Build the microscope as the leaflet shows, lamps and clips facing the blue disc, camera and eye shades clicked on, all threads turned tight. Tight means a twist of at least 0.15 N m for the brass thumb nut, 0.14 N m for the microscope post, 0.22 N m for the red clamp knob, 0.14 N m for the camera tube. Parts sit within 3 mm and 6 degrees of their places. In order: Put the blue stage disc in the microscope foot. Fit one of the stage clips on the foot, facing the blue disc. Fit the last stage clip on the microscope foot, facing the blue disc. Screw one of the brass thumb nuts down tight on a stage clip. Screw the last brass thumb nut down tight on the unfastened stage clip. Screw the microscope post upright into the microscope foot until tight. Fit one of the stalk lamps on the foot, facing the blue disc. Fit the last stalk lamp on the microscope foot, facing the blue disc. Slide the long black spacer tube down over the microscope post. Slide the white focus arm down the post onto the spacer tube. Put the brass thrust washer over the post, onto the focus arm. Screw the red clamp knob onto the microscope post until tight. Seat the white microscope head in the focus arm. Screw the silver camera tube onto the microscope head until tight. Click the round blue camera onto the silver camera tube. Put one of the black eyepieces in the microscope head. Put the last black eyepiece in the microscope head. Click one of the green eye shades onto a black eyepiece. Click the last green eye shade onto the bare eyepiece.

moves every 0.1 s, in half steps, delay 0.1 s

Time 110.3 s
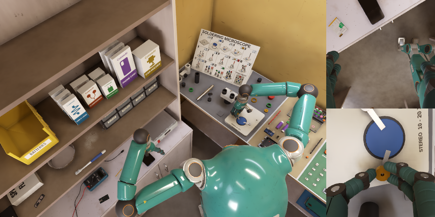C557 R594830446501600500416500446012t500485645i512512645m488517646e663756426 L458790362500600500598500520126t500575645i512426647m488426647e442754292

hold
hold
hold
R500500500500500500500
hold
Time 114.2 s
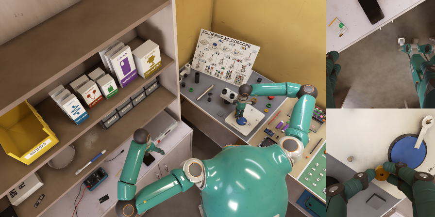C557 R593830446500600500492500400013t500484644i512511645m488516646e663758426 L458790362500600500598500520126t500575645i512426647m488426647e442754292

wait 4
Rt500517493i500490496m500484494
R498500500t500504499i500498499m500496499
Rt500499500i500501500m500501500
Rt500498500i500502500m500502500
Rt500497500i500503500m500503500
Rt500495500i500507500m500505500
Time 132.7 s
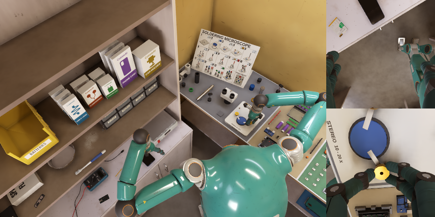C557 R610830427500600500582500557014t500484645i512516646m488514646e681757412 L457790362500600500598500520126t500575645i512426647m488426647e442753292

R502498504500616498500m500481491
R502500504500616498500i500481492
R504498504500618500500e498492498
R504498502500616500500
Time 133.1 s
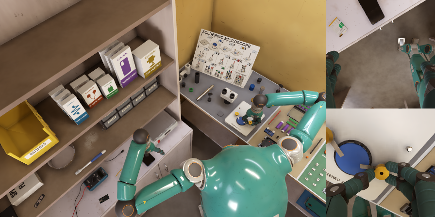C557 R610830428500600500597500475014t500484645i512515646m488514646e681757413 L457790362500600500598500520126t500575645i512426647m488426647e442753292

R504500502498616498500
R504498502498618498500
R506498501498618498500
R506500501500616500500e500494496
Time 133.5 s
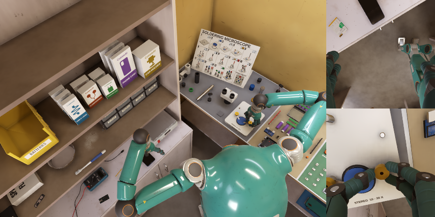C557 R610830428500600500543500410013t500484645i512515646m488514646e681757413 L457790362500600500598500520126t500575645i512426647m488426647e442753292

R506498501498618498500
R506498499498616498500
R504500498498618498500
R504498498498616498500e502496498
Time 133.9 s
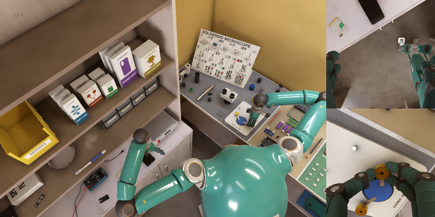C557 R610830428500600500459500409013t500484645i512516646m488514646e681757412 L457790362500600500598500520126t500575645i512426647m488426647e442753292

R504498496498616500500
R502500496500618500500
R502500496500610498500
R502498496498568498500e500494500
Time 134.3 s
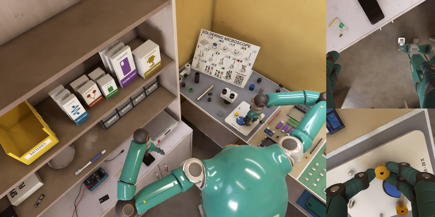C557 R610830428500600501404500472013t500484645i512516646m488514646e681757412 L457790362500600500598500520126t500575645i512426647m488426647e442753292

hold
R500498498500504500500
hold
hold
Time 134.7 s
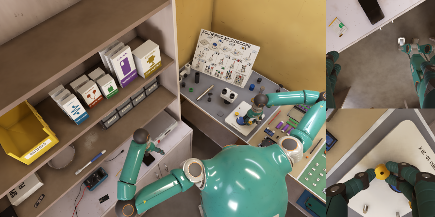C557 R611830428500600501400501492013t500484645i512516646m488514646e681756412 L457790362500600500598500520126t500575645i512426647m488426647e442753292

R500498498500498500500t500520491i500484494m500485494
R500498498500494500500t500507497i500494498m500495498
R500498498500490500500t500499500i500501500m500501500
R500500498500486500500t500498500i500502500m500502500
R500500498500478500500t500497500i500503500m500502500
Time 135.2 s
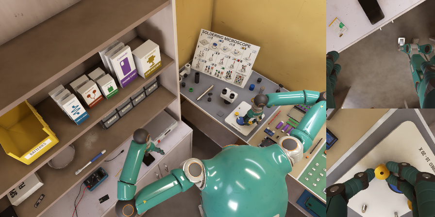C557 R610830428500600501401500488016t500483645i512517646m488516646e681756412 L457790362500600500598500520126t500575645i512426647m488426647e442753292

R500500500500462500500t500497500i500504500m500503500
R500500500500430500500t500495500i500504500m500505500
R500500502500400500500t500497500m500505500
R500500502500386500500t500498500i500501500m500503500e498498502
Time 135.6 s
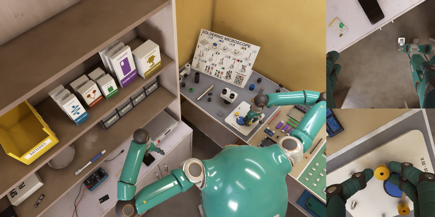C557 R611830428500600500409501458024t500479645i512521647m488519647e681756412 L457790362500600500598500520126t500575645i512426647m488426647e442753292

R500500500500384502500
R498498500502384502500
R498498500502384500500e498498502
R498500500502382500500
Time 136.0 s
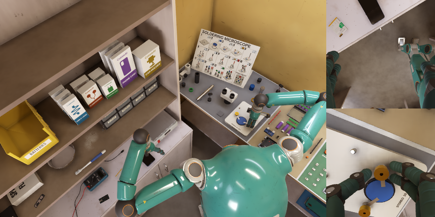C557 R610830428500600500472500404028t500477645i512522647m488522647e681757412 L457790362500600500598500520126t500575645i512426647m488426647e442753292

R498500500500382500500
R500500500500384500500
R500500500500384502500e498496500
R500500500500382502500
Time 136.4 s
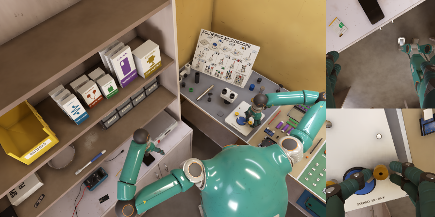C557 R610830428501600500556500417028t500477645i512522647m488522647e681757413 L457790362500600500598500520126t500575645i512426647m488426647e442753292

R498498500502384502500
R500500498502384502500
R500500498502384500500e500498500
R500500500502384500500
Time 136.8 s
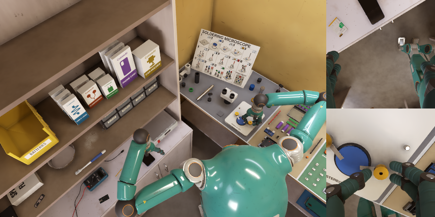C557 R610830428500600500599500490028t500477645i512522647m488522647e681757412 L457790362500600500598500520126t500575645i512426647m488426647e442753292

R500500500500384500500
R500500498500384500500
R500500498500382502500e502498498
R502500500500382502500
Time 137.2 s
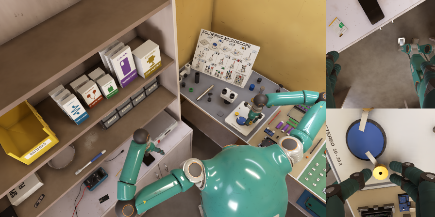C557 R610830427501600500572499569028t500477645i512522647m488522647e681757412 L457790362500600500598500520126t500575645i512426647m488426647e442753292

R502500500502382502500
R500500500502384500500e500496500
R500500500502384500500
R500500500500384500500
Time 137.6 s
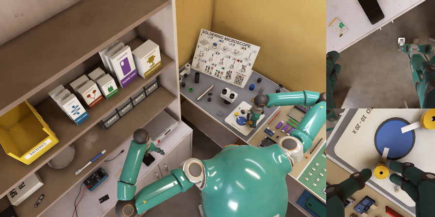C557 R610830427500600500493500600028t500477645i512522647m488522647e681757412 L457790362500600500598500520126t500575645i512426647m488426647e442753292

R502500500500384500500
R502500502500382502500e502500498
R502500500500390502500
R500500500500432500500
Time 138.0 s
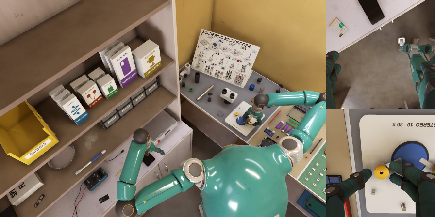C557 R611830428500600500419500559028t500477645i512522647m488522647e682757412 L457790362500600500598500520126t500575645i512426647m488426647e442753292

R500500500500476500500
hold
hold
R500500500502502500500t500504500i500496500m500496500
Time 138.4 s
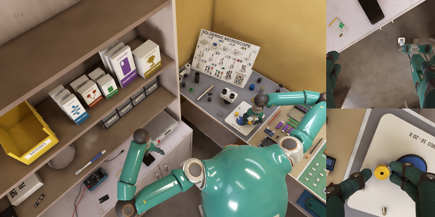C557 R611830428500600500405500532028t500477645i512522647m488522647e682757412 L457790362500600500598500520126t500575645i512426647m488426647e442753292

R500502502502504500500t500505500i500495500m500495500
R500502500500508500500i500495500m500495500
R500500500500514500500t500505500i500495500m500495500
R500500500500524500500t500505500i500499500m500495500
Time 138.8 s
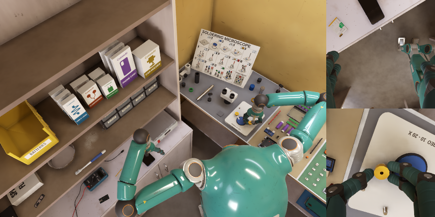C557 R611830428500600500406500535020t500481645i512518647m488518647e682758412 L457790362500600500598500520126t500575645i512426647m488426647e442753292

R500500500500538500500t500499500m500494500
R500500500498570500500t500506498i500495498m500495498e500496500
R498500500498600500500t500517493i500486495m500488495
R498500498498612500500t500521490i500484494m500485493
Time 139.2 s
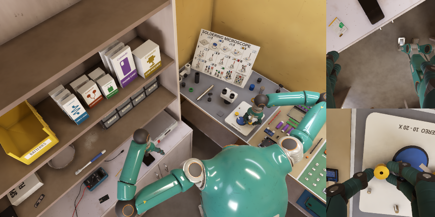C557 R610830428500600500422500563017t500482646i512517647m488515647e682757412 L457790362500600500598500520126t500575645i512426647m488426647e442753292

R498500500500616500500e500498500
R498500500500616500500t500522489i500483493m500485493
R498498502498618498500t500523488i500482492m500484493
R498498502498616500500t500525487i500480492m500482492e496496502
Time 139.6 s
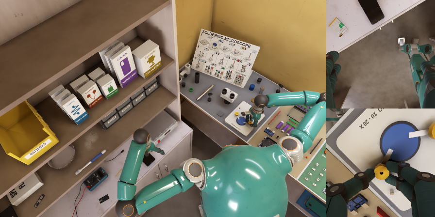C557 R610830427500600501496499600014t500484645i512516646m488514646e682757412 L457790362500600500598500520126t500575645i512426647m488426647e442753292

R498498504500618500500t500527486i500479491
R500498504500618500500
R500498504498618498500
R500498504498618498500e498494502
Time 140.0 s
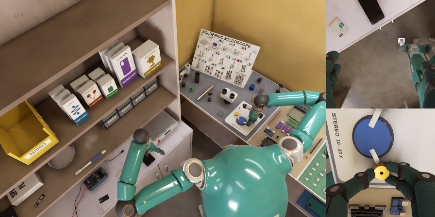C557 R610830427500600500574500567013t500484645i512515646m488513646e681757412 L457790362500600500598500520126t500575645i512426647m488426647e442753292

R502500504500616500500
R502498504500616500500
R502498504498616498500
R504500504498618498500e500496500
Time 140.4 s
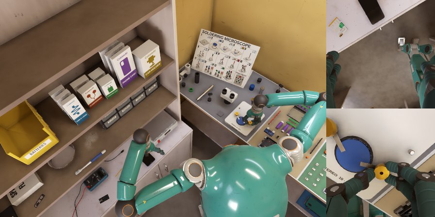C557 R610830427500600500599500487013t500484645i512515646m488513646e681757412 L457790362500600500598500520126t500575645i512426647m488426647e442753291

R504498504500618498500
R504498502500616498500
R506500503498618500500
R506498503498616500500e502494496
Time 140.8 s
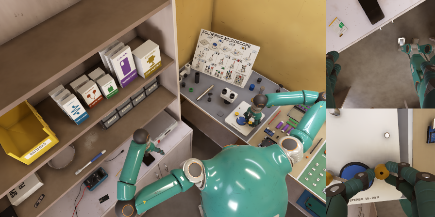C557 R610830428500600501553500415013t500484645i512515646m488513646e681757413 L457790362500600500598500520126t500575645i512426647m488426647e442753291

R506498501498618498500
R506498501498618498500
R504500498500616498500
R504500498500616498500e502494498
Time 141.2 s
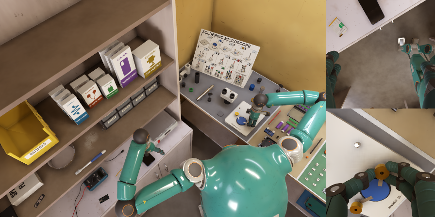C557 R610830428500600500469500405013t500484645i512516646m488514646e681757412 L457790362500600500598500520126t500575645i512426647m488426647e442753292

R504498498498618500500
R502498496498616500500
R502500496498608500500
R502500498498568500500
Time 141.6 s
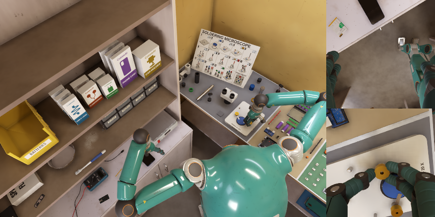C557 R610830428500600501408500462013t500484645i512516646m488514646e681757412 L457790362500600500598500520126t500575645i512426647m488426647e442753292

R500498498500526500500
hold
hold
R500498498500496500500t500520490i500483493m500486494
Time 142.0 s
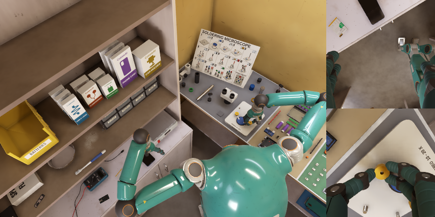C557 R611830428500600501400500492013t500484645i512516646m488514646e682757412 L457790362500600500598500520126t500575645i512426647m488426647e442753292

R500498498500494500500t500507497i500494498m500495498
R500498498500490500500t500499500i500501500m500501500
R500500498500486500500t500498500i500502500m500502500
R500500498500476500500t500497500i500503500m500503500
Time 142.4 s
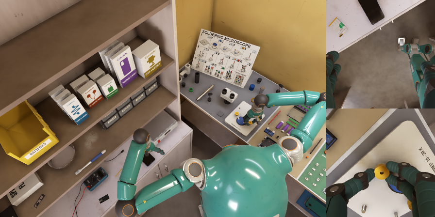C557 R610830428500600501401500488016t500483645i512517646m488515646e682757412 L457790362500600500598500520126t500575645i512426647m488426647e442753292

R500500500500462500500t500497500i500504500m500503500e496496502
R500500500500430500500t500495500i500504500m500506500
R500498502502400500500t500497500
R500500502502388500500t500498500i500501500m500503500e496496502
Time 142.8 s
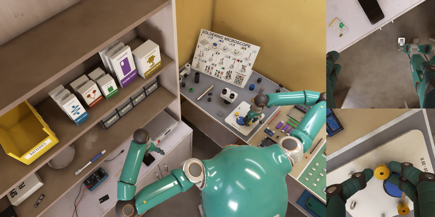C557 R610830428500600500410500457024t500479645i512521647m488519647e682756412 L457790362500600500598500520126t500575645i512426647m488426647e442753292

R500500500502386500500
R498500500502384500500
R498500500500384500500
R500498500500384500500
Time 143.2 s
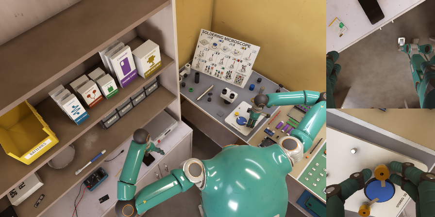C557 R610830428500600501473501404028t500477645i512522647m488522647e681756412 L457790362500600500598500520126t500575645i512426647m488426647e442753291

R500498500502384500500e500496500
R498500500502384500500
R498500500502382500500
R500498500500384502500
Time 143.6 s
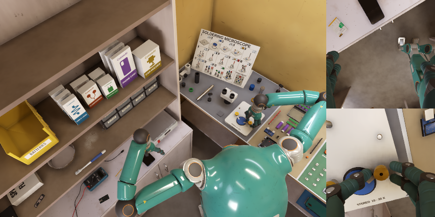C557 R610830428500600501556500417028t500477645i512522647m488522647e681757412 L457790362500600500598500520126t500575645i512426647m488426647e442754292

R500500498500384502500e500496498
R500500498502384500500
R498500500502382500500
R500502498500384500500
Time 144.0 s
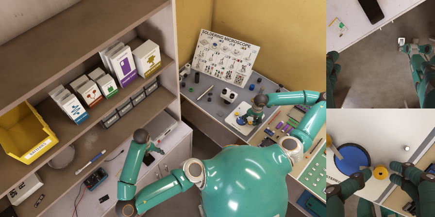C557 R610830428500600501600500490028t500477645i512522647m488522647e681757412 L457790362500600500598500520126t500575645i512426647m488426647e442753291

R500500500502384502500e500498498
R500500500502384502500
R500500500502384500500
R502500498502382500500
